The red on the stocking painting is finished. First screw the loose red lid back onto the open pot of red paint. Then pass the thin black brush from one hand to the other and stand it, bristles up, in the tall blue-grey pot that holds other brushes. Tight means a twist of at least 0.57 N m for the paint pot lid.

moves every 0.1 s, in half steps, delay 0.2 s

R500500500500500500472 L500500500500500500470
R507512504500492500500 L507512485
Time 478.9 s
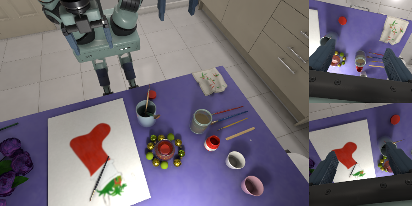C559 R452590355500600500595500531094e398537407 L518578380500600500595500531094e500536451

R515532510500478500500 L519532463498498499500
R528556516500462500500 L534556436495496497500
R537576519500450500500 L546572418492496495500
R544586521500440500500 L550580408488494492500
R545590522500436500500 L552582405485492493500
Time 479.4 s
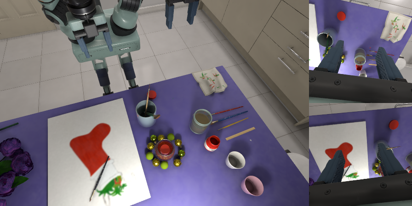C559 R455596357500600500590500544066e399537407 L522584374501600499595500532064e501538447

R546592520500436500500 L550582404482490491500
R546592520500436500500 L549582401479488489500
R546592520500436500500 L550582399475486487500
R544592521500438500500 L550582399472486484500
R544592524500442500500 L550582399470484483500
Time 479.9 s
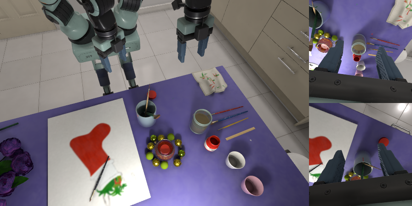C559 R465616361500600500560500580066e404540404 L532601353508599488592498538064e504545433

R543592523501446498500 L549582401470482481500
R539584520501454498500 L548582400469482482500
R534574517501462498500 L550580399467482481500
R525554513500476500500 L550580399467482481500
R513530509498488499500 L552580400467482481500
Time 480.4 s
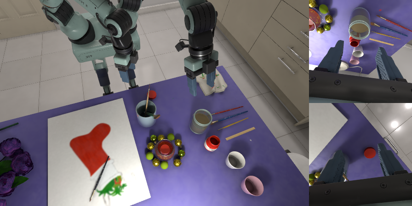C559 R474635366500600500524500597066e413546399 L543619332522593469587496550064e505555421

L549580401467482481500
L549578401467482481500
R500500500500500500500 L546574406469484482500
L544566417470484483500
L532548440478488486500
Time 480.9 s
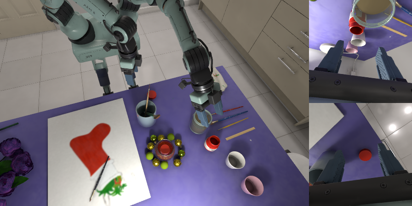C559 R476640367500600500516500599066e416548398 L554637311539580454579498562064e504571408

L517526466
hold
hold
hold
hold
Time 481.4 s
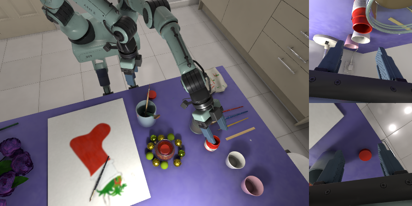C559 R476640367500600500516500599066e416548398 L559644301548571448574500567064e502587400

L503520495
L508540491
L509556489
L509554489
L505544492
L505534496
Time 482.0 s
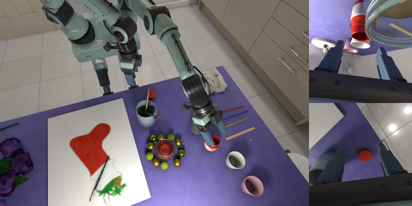C559 R476641367500600500516500599066e416549398 L560651300548571448574500567064e503593398

L504522498
hold
hold
hold
hold
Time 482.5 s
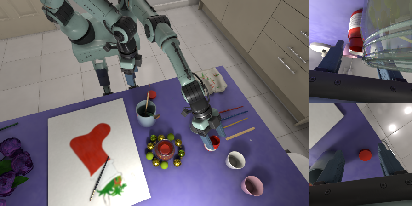C559 R476640367500600500516500599066e416549398 L561657299548571448574500567064e503601397

L500500500499500502460
L500500500500500500460
L500500500500500500460
L500500500500500500490
L498500499500500500490
L498500499500500500490
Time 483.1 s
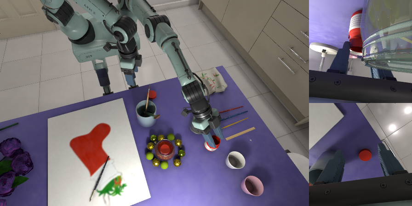C559 R476640367500600500516500599066e416549398 L561657299547571447574500567040e503601397

hold
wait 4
L506476506500502500500
L516458513500508500500
L542456534499520502500
L565476558501532503500
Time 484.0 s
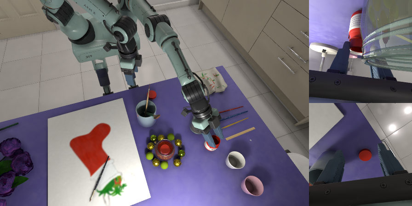C559 R476641367500600500516500599066e416549398 L561655299547571447575500566040e503601397

L579492577500540500500
L573498583500544500500
L551498590500544500500
R502502501 L527496596500546500500
R514514504500496500500 L496492602498546499500
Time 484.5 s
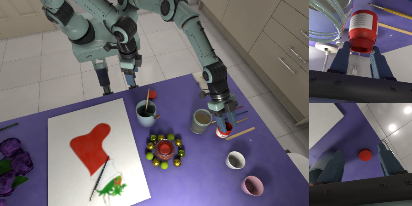C559 R476640367500600500516500599066e416549398 L575651313532571438589500546040e519588410

R527530510500492500500 L468492605498546499500
R546544518500482500500 L441492607500546500500
R558552521500472500500 L422494602500546500500
R566558519500466500500 L411498595500546500500
R566558512500466500500 L406500587500546500500
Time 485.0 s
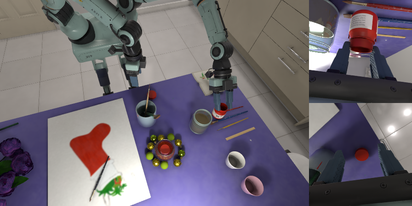C559 R481646369500600500510500600066e420551397 L571650335511571430599500515040e536579435

R562554504500474500500 L400502581500546500500
R552544497500482500500 L396504576502546501500
R533530497498490499500 L394506572502546501500e516510575
L395506568501546503500e514514566
L395506568501546503500
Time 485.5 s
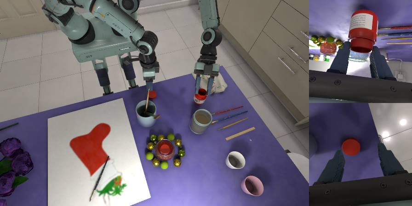C559 R494657371499600500489500599066e432562395 L551650353488571430598499482040e541574457

L394504565501546503500
L394506565502546501500
L398506563500544500500
L411512557500540500500
L428518546499532502500
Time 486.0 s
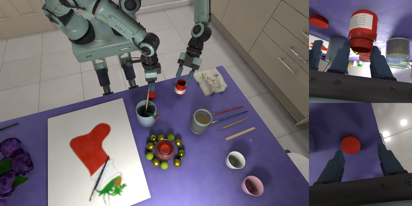C559 R495658371500600500488500599066e433564395 L528651367465571439587500450040e543575469

L454528530501520503500
L478534516502510501500
L492528505
hold
L500504500
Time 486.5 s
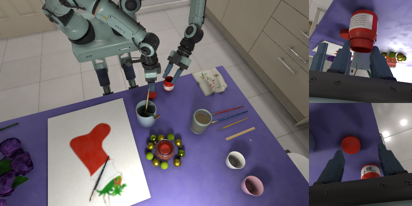C559 R495658371500600500488500599066e433564395 L516656375454571446577500436040e544579473

hold
hold
L500502500500500500534
hold
hold
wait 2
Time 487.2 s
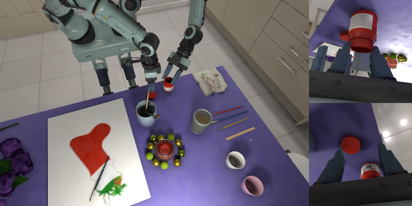C559 R495658371500600500488500599066e433564395 L516657375454571446576500435040e545580472

hold
R502512494 L500510500498500503500
R503532481 L502528501493500507500
R504552472 L503544502487500513500
R505558470 L503552502484500514500
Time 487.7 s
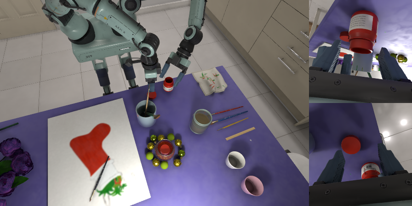C559 R495659370500600500488500599066e434564395 L516658375454570445576500435074e545580472

R505554477 L501550503482500512500
R502546482 L499542502486500510500
R501534491 L499530502490498508500
hold
hold
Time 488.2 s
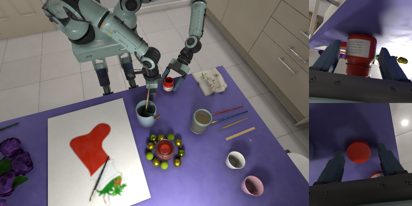C559 R496670365500600500488500599066e437573391 L516667375448559439576500435074e549598478

L500502500
hold
hold
R500500500500500500460 L500500500500500500460
R500500500500500500460 L500500500500500500460
R500500500500500500460 L500500500500500500460
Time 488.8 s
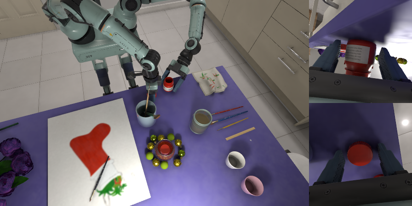C559 R496671365500600500488500599066e437574391 L516669375448558437577500436074e549602479

R500500500500500500490 L500500500500500500460
R500500500500500500490 L500500500500500500490
R500500500500500500490 L500500500500500500490
L500500500500500500490
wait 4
R492484516500486500500
R486468534500468500500
R491450537500440500500
R502444530502414501500
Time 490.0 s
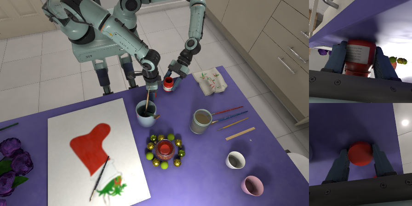C559 R496671365500600500487500599046e437574391 L516669375448558437577500436051e549602479

R517434518502398501500
R527428510502392501500
R533424507500390500500
R535428508500388500500
R537440509500388500500
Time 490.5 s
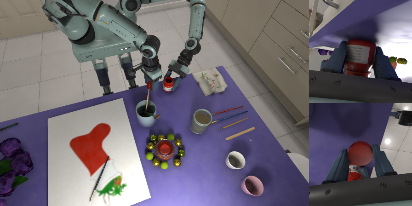C559 R497659371500600500433500574046e432567391 L516669375448558437577500436051e549602479

R537452512500390500500
R538464515500390500500
R540476519500390500500
R540488523500388500500
R540496526500390500500
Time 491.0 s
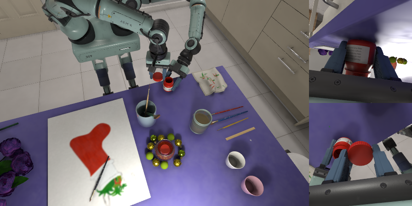C559 R505646373500600500400500501046e434569391 L516669375448558437577500436051e549602479

R537504524501398498500
R533508523500410500500
R521508516501440498500
hold
R503500502
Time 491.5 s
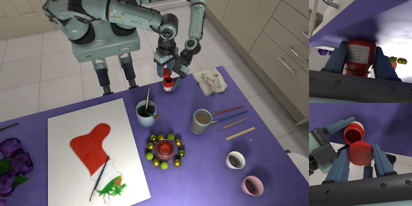C559 R513645378500600500428500431046e440576393 L516669375448558437577500436051e549602479

hold
hold
hold
R510520492
R520538484
R522552484
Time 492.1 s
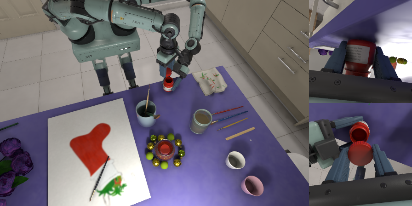C559 R514645379500600500437500422046e441577393 L516669375448558437577500436051e549602479

R519550486
R510542492
R503534495
R501524498
R500518500500504500500
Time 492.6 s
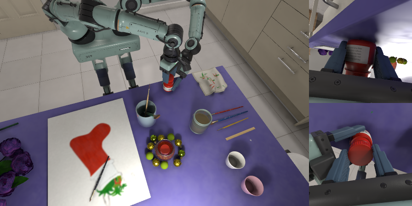C559 R518654377500600501437500422046e446585394 L516669375448558437577500436051e549602479

R500510500500532500500
R500508500500564500500
R500508500500596500500
R500508500500614500500
R500508500499626502500 L500500500500500500500
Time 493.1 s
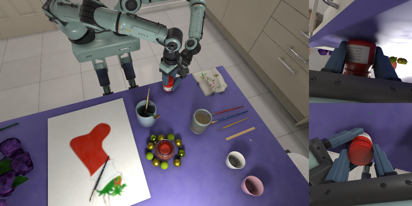C559 R518657377500600500426500432046e446585394 L516669375448558437577500436051e549602479

R500508500499630502500
R500508500500632500500
R500508500500632500500
R502508501500630500500
R502508501500630500500
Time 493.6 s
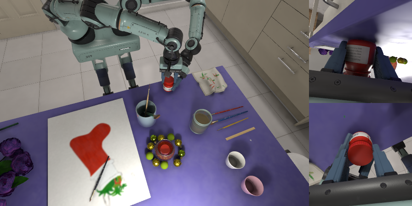C559 R518657376500600500401500514046e447583396 L516669375447557437576500436051e549602479

R502508501500630500500
R502506501500630500500
R502506501500630500500
R502506501500630500500
R502506501500632500500
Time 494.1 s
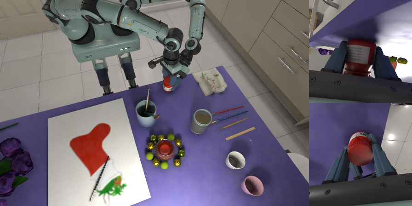C559 R518657377500600500454500589046e448581399 L516669375447557437576500436051e549602479

R503506499500632500500
R503506499500632500500
R501506498500632500500
R501506498500632500500
R501506498498630499500 L500500500
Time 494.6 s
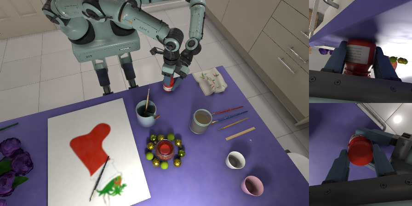C559 R518657377500600500545500589046e450580402 L517669375447557438576501435052e549603479

R501506498498630499500
R501504498499632502500
R501504498499632502500
R501504498500628500500
R500504500498616499500
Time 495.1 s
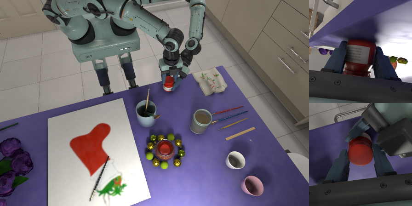C559 R518657377500600500599500515046e452579406 L517669375447557437576500435051e549603479

R500504500497598501500
R500504500499566502500
R501504498
R501504498500518500500
hold
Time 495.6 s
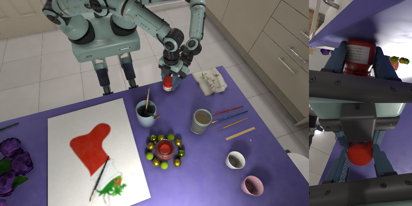C559 R518658377500600500582500443046e453579409 L516669375445557439575500434052e549603479

hold
R501504498500508500516 L501500498500492500518
hold
hold
hold
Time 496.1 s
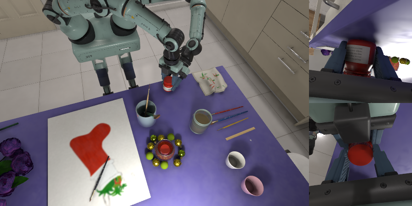C559 R518658377500600500579500439060e453579409 L516669375446557439575500434063e549603479

R500494500 L502500501
R497466498
R490434494498500499500
R472408477496498500500
R449402458493496503500 L500498500
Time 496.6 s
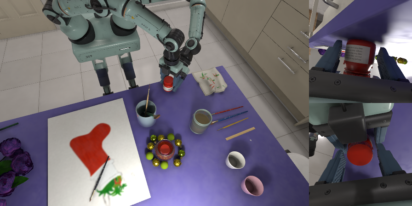C559 R518657376500600500578501437062e453579409 L517669375447558437577500436070e549602479

R430406438490492505500 L500488500504500498500
R420418425488488507500 L498476499509500494500
R417436411486484507500 L499462497511500490500
R414456397480482509500 L497456498513500487500
R418476388477480509500 L499456497512500489500
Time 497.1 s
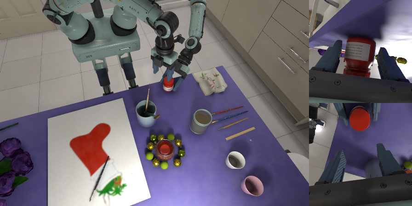C559 R507637367498600495580498441062e445565408 L517667375448559438577500436070e549599478

R421490383475478510500 L498460499514502490500
R424500378474476512500 L500466500510502492500
R425506376474476512500 L498472499509500494500
R427512377474476512500
R429518378474478512500 L500492500
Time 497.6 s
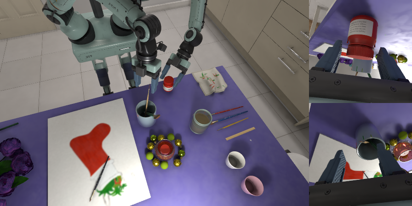C559 R490632344494597478589495454062e437560403 L516658375453569444576500435070e546583473

R429524378475478510500
R432530380477480509500
R431538382480482509500
R432542385483486508500
R432548387487488506500
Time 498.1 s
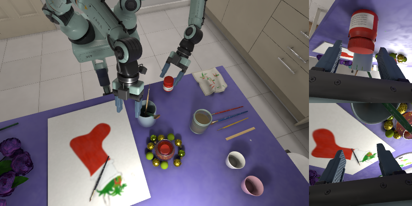C559 R475636317491591459595496470062e432562395 L516656375454571446577500436070e544579473

R434554391488490504500
R434562396491492503500
R436566400492494502500
R441564410
R450558423497498501500
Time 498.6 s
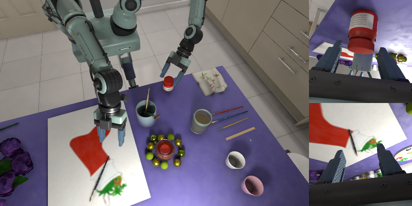C559 R460646293491586450598498479062e428573384 L516656375454571446577500436070e544579473

R468540451
R483522475
hold
R498500499
hold
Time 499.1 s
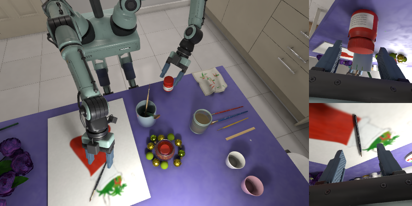C559 R451657279492585448598498481062e423588374 L516656375454571446577500436070e544579473

hold
R500520493500500500473 L500500500500500500460
R499540487 L500500500500500500460
R496554483 L500500500500500500460
R498550484 L500500500500500500490
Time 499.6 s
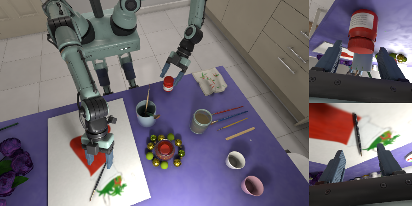C559 R450657278492585448598498481054e423589374 L516656375454570446577500436065e545579473

R499544487 L500500500500500500490
R500536493 L500500500500500500490
hold
R501510498
hold
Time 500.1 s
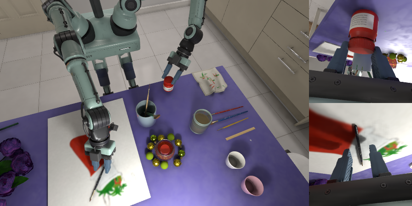C559 R450668276491585448598498481035e423601372 L516656375454570446577500436046e544579473

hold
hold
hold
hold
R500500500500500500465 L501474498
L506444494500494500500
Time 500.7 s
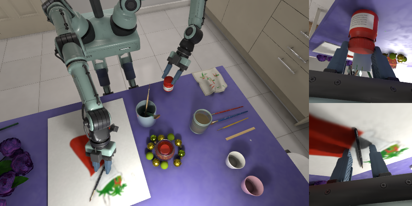C559 R450669275492585448598498481035e423603372 L516656375454571446577500436046e544579473

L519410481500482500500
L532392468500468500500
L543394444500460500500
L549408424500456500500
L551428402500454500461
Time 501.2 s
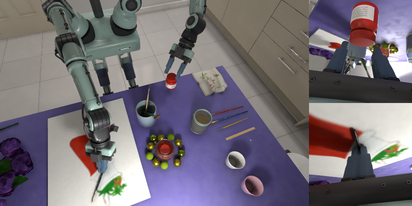C559 R450669275492585448598498481004e423603372 L520641371461571441584500445047e540570474

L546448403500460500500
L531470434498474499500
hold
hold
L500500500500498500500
